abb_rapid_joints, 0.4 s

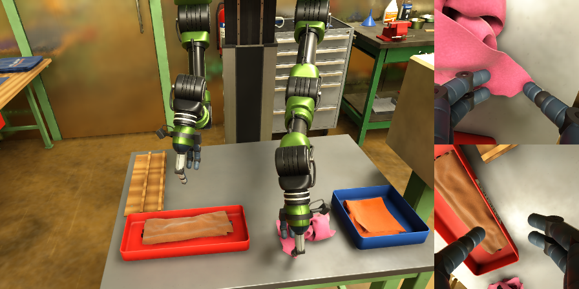R joints -3 32 104 -11 -97 -167, 647 -212 1003, 0 0 -100, -97 26 0, 49, tips 0 -34 145, 12 33 147, -12 33 146. L joints -14 57 35 -15 -59 -155, 795 67 876, -8 -1 -100, 99 14 -8, 37, tips 0 28 146, 12 -27 147, -12 -26 147. Torso joints 563. Base. Camera 1372 -87 1560, -84 -5 -54, -3 100 -4
T_ROB_R: MoveAbsJ [-3.1,32.0,104.3,-11.5,-97.5,-167.4], vmax, fine, tool0;
T_ROB_R: g_MoveTo 49.3;
T_ROB_R: Set_thumb [0.0,-33.8,145.5];
T_ROB_R: Set_index [11.5,32.6,146.5];
T_ROB_R: Set_middle [-11.5,32.6,146.5];
T_ROB_L: MoveAbsJ [-13.8,57.3,34.6,-14.6,-59.3,-154.6], vmax, fine, tool0;
T_ROB_L: g_MoveTo 37.4;
T_ROB_L: Set_thumb [0.0,27.9,145.5];
T_ROB_L: Set_index [11.5,-26.7,146.6];
T_ROB_L: Set_middle [-11.5,-26.5,146.6];
Set_torso [562.7];
Set_base [0.0,0.0,0.0];

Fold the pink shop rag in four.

T_ROB_R: MoveAbsJ [-3.1,32.0,104.3,-11.5,-97.4,-167.4], vmax, fine, tool0;
T_ROB_R: g_MoveTo 49.8;
T_ROB_R: Set_thumb [0.0,-33.6,145.5];
T_ROB_R: Set_index [11.5,32.4,146.5];
T_ROB_R: Set_middle [-11.5,32.5,146.5];
T_ROB_L: MoveAbsJ [-13.7,58.1,31.0,-15.0,-56.5,-153.8], vmax, fine, tool0;
T_ROB_L: g_MoveTo 38.1;
T_ROB_L: Set_thumb [0.0,27.9,144.9];
T_ROB_L: Set_index [11.5,-26.9,146.5];
T_ROB_L: Set_middle [-11.5,-26.6,146.2];
Set_base [0.2,-0.1,0.0];
